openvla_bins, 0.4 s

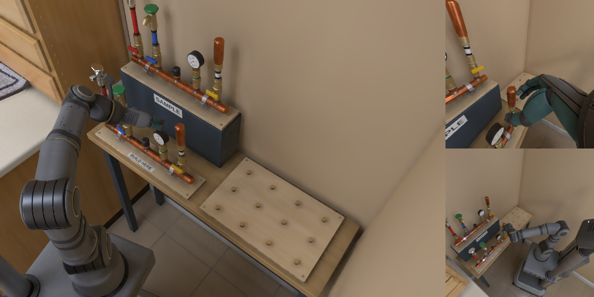R -197 -80 1062, 25 1 97, 89 39 -24, 41, tips 13 12 104, 18 66 105, 4 66 105. Base. Camera 1105, 4 -62 -78

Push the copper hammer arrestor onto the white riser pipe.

done
